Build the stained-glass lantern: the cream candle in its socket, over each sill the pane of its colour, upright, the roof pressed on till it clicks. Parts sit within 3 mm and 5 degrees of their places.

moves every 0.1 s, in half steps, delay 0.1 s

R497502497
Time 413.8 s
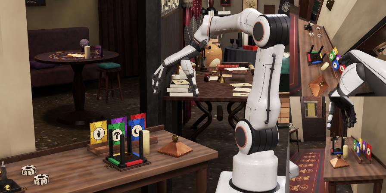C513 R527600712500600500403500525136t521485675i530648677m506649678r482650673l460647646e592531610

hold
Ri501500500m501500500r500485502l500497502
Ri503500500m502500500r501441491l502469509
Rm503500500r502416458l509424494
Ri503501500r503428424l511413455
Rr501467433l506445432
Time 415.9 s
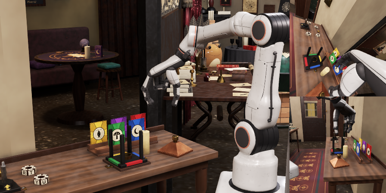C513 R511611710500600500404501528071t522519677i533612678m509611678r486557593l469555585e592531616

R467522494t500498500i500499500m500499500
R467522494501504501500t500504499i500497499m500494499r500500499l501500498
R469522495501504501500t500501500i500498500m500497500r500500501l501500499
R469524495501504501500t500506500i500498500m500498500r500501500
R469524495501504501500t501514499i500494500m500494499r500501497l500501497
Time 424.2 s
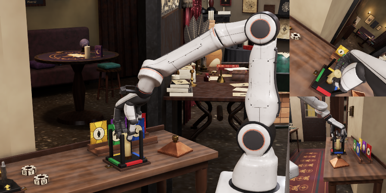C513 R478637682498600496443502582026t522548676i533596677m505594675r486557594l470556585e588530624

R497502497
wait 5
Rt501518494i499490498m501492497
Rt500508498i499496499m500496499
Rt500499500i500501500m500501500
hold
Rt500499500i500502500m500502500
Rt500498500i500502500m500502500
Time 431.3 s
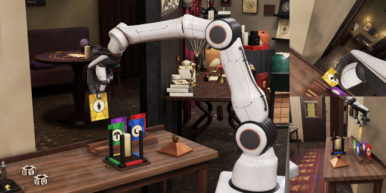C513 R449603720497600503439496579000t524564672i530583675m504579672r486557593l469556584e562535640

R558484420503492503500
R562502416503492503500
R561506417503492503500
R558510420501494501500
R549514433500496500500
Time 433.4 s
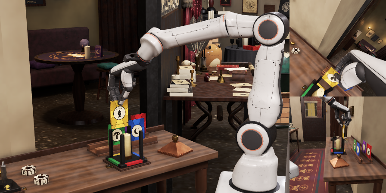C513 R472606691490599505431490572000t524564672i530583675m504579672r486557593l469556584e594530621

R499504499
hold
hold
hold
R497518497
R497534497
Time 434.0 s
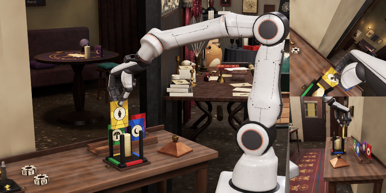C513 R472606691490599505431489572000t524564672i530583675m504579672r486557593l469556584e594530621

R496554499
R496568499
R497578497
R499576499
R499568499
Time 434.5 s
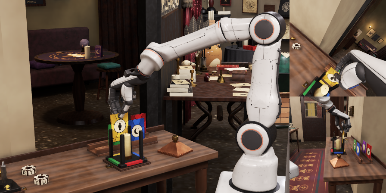C513 R472621691491599505431490571000t524564672i530583675m504579672r486557593l469556584e591530623

R497556497
R497540497
R499522499
R499510499
hold
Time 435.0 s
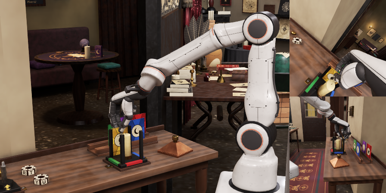C513 R472633691490599505431490571000t524564672i530583675m504579672r486557593l469556584e587530625

hold
Rt501511495i500493498m501495498
Rt500499500i500499500m500499500
R497504497i500501500m500501500
Rt500501500i500500499m500500499
Ri500499500
Ri500499500m500499500
Rt497492503i504508503m504508505
Rt498498502i503505502m504506504r500500496l501500497
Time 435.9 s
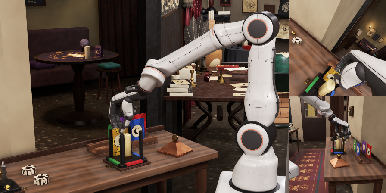C513 R472633691490599505431490571000t524562672i530584675m504581673r486557593l469556584e587530625

Rt499499500i502502501m504502502l501501496
R497506497t499488503i501497501m502501502r500500501l500500501
Rt499487503
Rt499488502l500500502
Rl501500501
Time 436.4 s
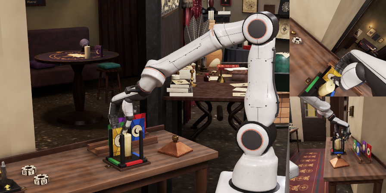C513 R472634691490599505431490571018t522548677i534587678m509587678r486557593l469556584e587530625

Rt500499500
hold
R496500499t500497500i500503500m500503500
R496480499t500495500i500505500m500505500
R500458503
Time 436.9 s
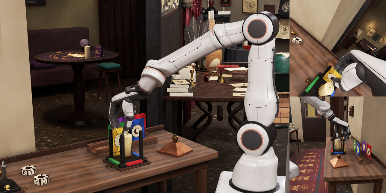C513 R472634691490599505431490571021t521545677i534587678m509588678r486557594l470556585e587530625

R505444524499502499500
R509444552499504499500
R515466577498506496500
R520490590497508494500
R520502596497508494500
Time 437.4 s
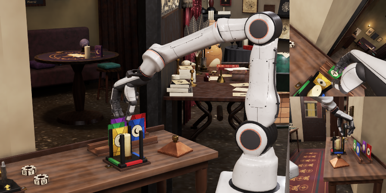C513 R476621704492600504433492574030t521541677i534592678m509592678r486557594l470556585e586530626

R522502597500508494500
R522502594500508494500
R522502597500510494500
R522504597500510494500
R522504594501508496500
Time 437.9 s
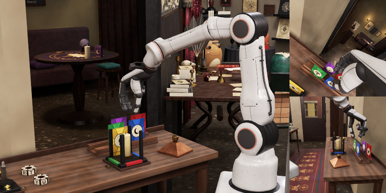C513 R482621729497600501438497579030t521541677i534592678m509592678r486557594l470556585e578531634

R520508593501508496500
R518516583501508496500
R510528551
R502534518
R497528500
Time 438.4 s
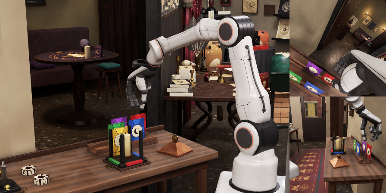C513 R488624751500600499443501582030t521541677i534592678m509592678r486557594l470556585e571534646

R496518496
hold
R496504499500500500500
hold
hold
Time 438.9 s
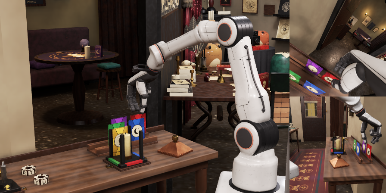C513 R488628751500600500443500582030t521541677i534592678m509592678r486557594l470556585e570535647

hold
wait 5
R498522496
R501542496
R500546497
R497530497
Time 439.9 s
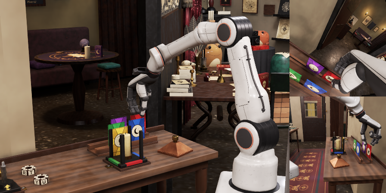C513 R489633751500600500443500582030t521541677i534592678m509592678r486557594l470556585e569535648

R497516497
hold
hold
hold
Rt501514499i497492499m497490497
Rt503522495i497489497m497489496
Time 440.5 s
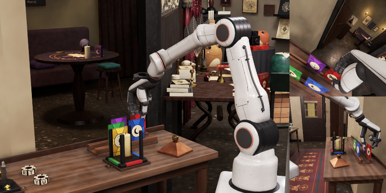C513 R489636751500600500443500582030t521541677i534592678m509592678r486557594l470556585e569535648

Rt503523494i498489497m498489496
Rt504523492i499489496m499489495
Rt503520493i499489496m500490495
Rt503522490m500490494
Rt504525487m500490494
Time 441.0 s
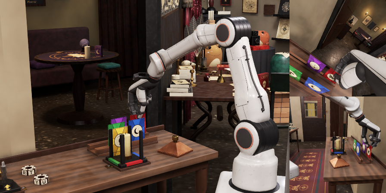C513 R489636751500600500443500582000t524562673i531581676m506581674r486557594l470556585e569535648

Rt503526487i499489496
Rt503525487
Rm501489495
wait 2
R497476497
R497446497
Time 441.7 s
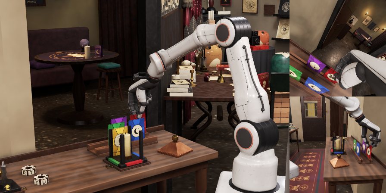C513 R489635751500600500443500582000t524564672i531582676m505582674r486557594l470556585e569535648

R497414497
R497400497500500500500
R497392494501496501500
R497398489503494503500
R497410465503496503500
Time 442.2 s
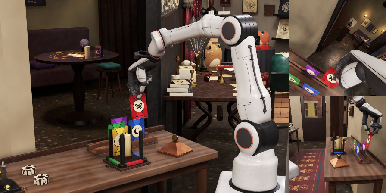C513 R488608750498600502441497581000t524564672i531583676m505580674r486557594l470556585e574533642

R495428438501496501500
R493458411503494503500
R492486397503494503500
R493502390501494501500
R492504388500494503500
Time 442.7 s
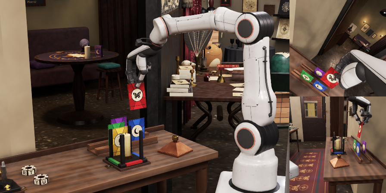C513 R487597727495600505438492578000t524564672i531583676m505580674r486557594l470556585e586530626

R492504388500496503500
R493504390500496503500
R492504391500494503500
R492504391500494503500
R492504391500494500500
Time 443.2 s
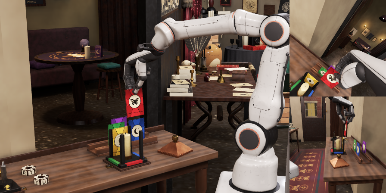C513 R486597698490599508435488575000t524564672i531583676m505580674r486557594l470556585e603532615

R492506388500494500500
R491510396499496501500
R492514405
R492520441497498500500
R493526475
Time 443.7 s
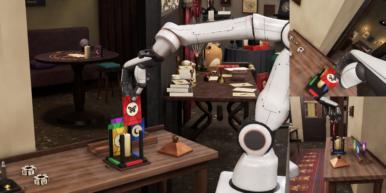C513 R485599674489599510433485573000t524564672i531583676m505580674r486557594l470556585e615535617

R496524493
R497518497
hold
hold
hold
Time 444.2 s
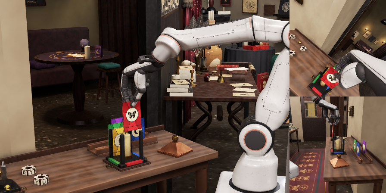C513 R485602673489599508432486572000t524564672i531583676m505580674r486557594l470556585e615535617

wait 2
R498512496507500504500
R500518494512500508500
R500518494509500508500
R497512497
R497510497
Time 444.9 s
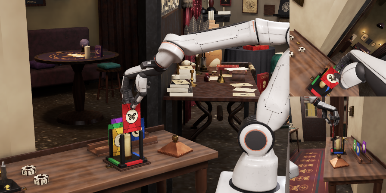C513 R485605673484598514433479572000t524564672i531583676m505580674r486557594l470556585e618536617

R497510497
R497508497
hold
hold
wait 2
R496516499
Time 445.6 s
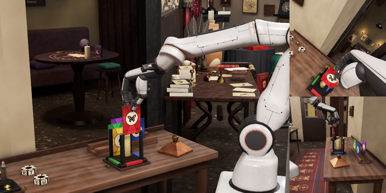C513 R485606673484598514433479571000t524564672i531583676m505580674r486557594l470556585e618536617

R496534499
R496556499500500497500
R496570499
R496576499
R499576499
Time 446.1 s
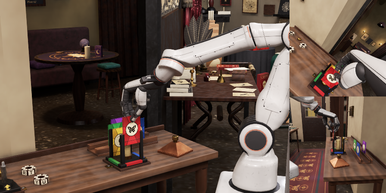C513 R485621673485598513433480571000t524564672i531583676m505580674r486557594l470556585e613534618

R499570499
R497558497
R497540497
R499524499
R497512500
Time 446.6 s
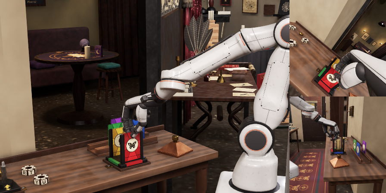C513 R485633673485598513433480571000t525564672i531583676m505580674r486557594l470556585e608533619

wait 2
Rt502518491i499490496m501493496
Rt500506497i500497499m500497499
Rt500499500i500501500m500501500
Rt500499500i500501500
Rt500499500i500502500m500502500
Ri500501500
R497504497
Ri500499500m500499500
Rt499501500i500498500m500497500
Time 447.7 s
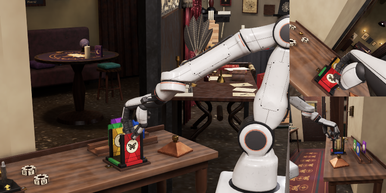C513 R485634673485598513433480571001t525561672i531585677m505581674r486557594l470556585e608533619

R497502497t499497500i500501500m500501500
R497496497t498485503i501506501m501507502
R496484499t497479504i502509501m502511503
R493462504t497484504i502506501m503508503
R491444516499502499500i501502501
R477448545496506496500
R463466572494508492500m501501500
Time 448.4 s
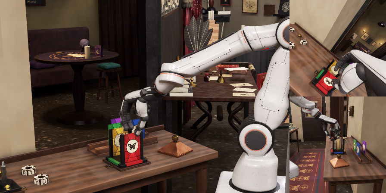C513 R484625675485598513433480572029t521541677i533593678m508591677r486557594l470556585e610533618

R454486591493508490500i501500500
R452496595491510492500
R454502596491510492500
R454502596493510490500
R455506595494510492500
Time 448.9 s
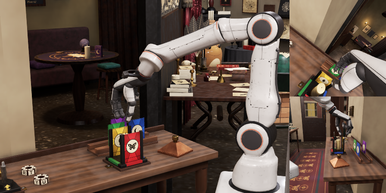C513 R474621698494600505438493578030t521541677i534592678m509592677r486557594l470556585e588530625

R458514589496510493500
R471526558497506497500
R485536525500504500500
R496530504t500499500
R499520499
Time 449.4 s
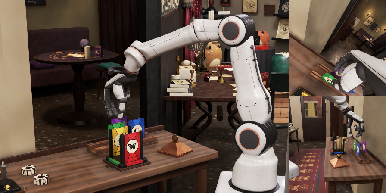C513 R466626716500600499443501582030t521541677i534593678m509592677r486557594l470556585e570533636

R497510497503500500500
hold
hold
hold
hold
R499524499
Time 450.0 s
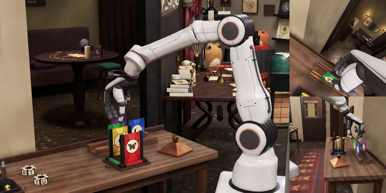C513 R466627716500600500443500582031t521540677i534593678m509592677r486557594l470556585e570533636

R499546499
R499548499
R499532499
R499514499
hold
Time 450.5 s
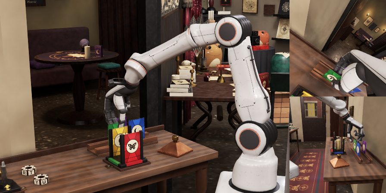C513 R466636716500600500443500582031t521540677i534593678m509592677r486557594l470556585e568533638

R497504497
R497504497
Rt501511500i497495500m497494501
Rt503523495i497489497m498489496
Rt503523494i497489497m498489496
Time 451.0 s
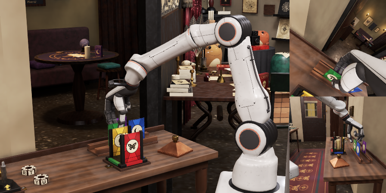C513 R466636716500600500443500582023t522545677i532590678m507589678r486557594l470556585e568533638

Rt504524492i499489496m499489495
Rt504519493i499489496m499490495
Rt503521491m500490494
Rt504524488i499489496
Rt504525487m501490495
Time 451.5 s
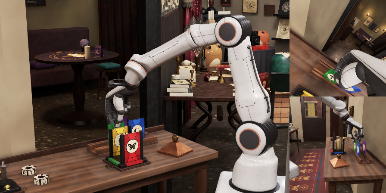C513 R466636716500600500443500582000t524563672i531582676m506582674r486557594l470556585e568533638

Rt503525487
Rm500489495
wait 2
R497476497
R499448499500504500500
R497422497501518499500
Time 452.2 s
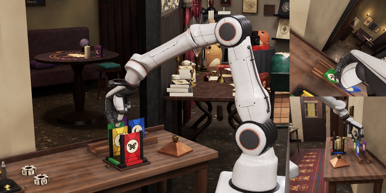C513 R466632716500600500443499582000t524564672i531582676m505582674r486557594l470556585e569533636

R497410497501534499500
R496406496506548500500
R497414494506556500500
R495420482504560498500
R495426468506560497500
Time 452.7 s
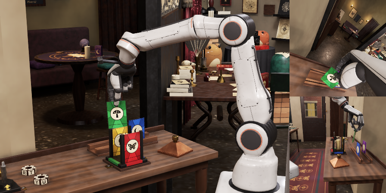C513 R467608716499600504479496598000t524565672i531584676m505581674r486557594l470556585e568533634

R495446444506560497500
R495470424506562497500
R494492412504560496500
R493502408503560497500
R494506410503560497500
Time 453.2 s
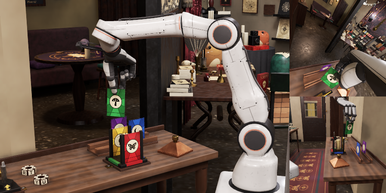C513 R467597701502600509529491595000t524565671i531584676m505581674r486557594l470556585e558535633

R496508414503556497500
R494512412503548497500
R494516418500538497500
R494522448498524496500
R494526480
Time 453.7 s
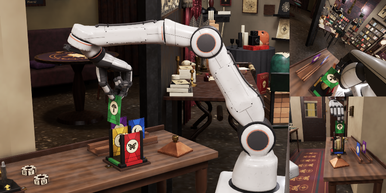C513 R466598677506599511571488569000t524565671i531584676m505581674r486557594l470556585e542542630

R496524496
R499518499
hold
hold
hold
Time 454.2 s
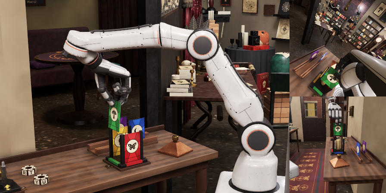C513 R466603676508599510572487568000t524565671i531584676m505581674r486557594l470556585e542543630

R496502499
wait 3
R496506496504500496500
R493510493507502490500
R490512493508502488500
R491512495507500490500
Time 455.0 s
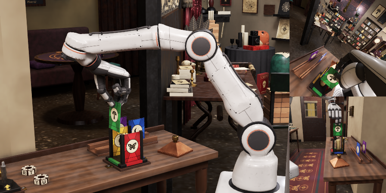C513 R466604676513598513572482567000t524565671i531584676m505581674r486557594l470556585e538545629

R493510496504500493500
R496510499
R497508500
R497510497
hold
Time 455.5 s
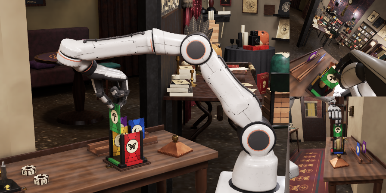C513 R466605676516597516571477566000t524565671i531584676m505581674r486557594l470556585e536546629

hold
R497510497
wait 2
R497500497
R497492497
R496492499
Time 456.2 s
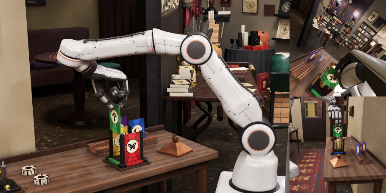C513 R466605675517597516571477566000t525565671i531584676m505581674r486557594l470556585e536546629

hold
hold
R496500499
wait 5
R499502499500498500500
R500506500501496499500
